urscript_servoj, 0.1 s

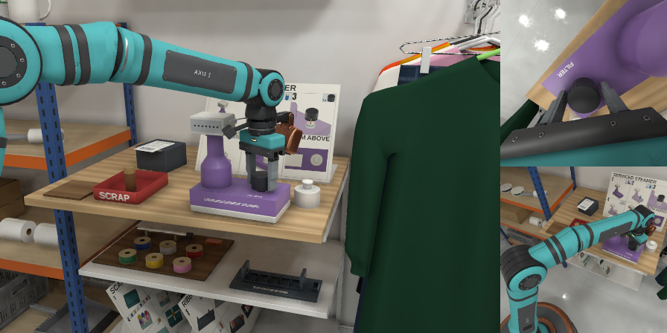R joints 5 16 89 0 75 2, 807 -66 80, 0 0 -100, 12 99 0, 62. Camera 30 -729 443, 71 64 -30, 67 -74 -1
servoj([0.0880, 0.2720, 1.5504, -0.0009, 1.3172, 0.0350])
rq_move(111)

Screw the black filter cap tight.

servoj([0.0879, 0.2720, 1.5511, -0.0018, 1.3167, -0.5030])
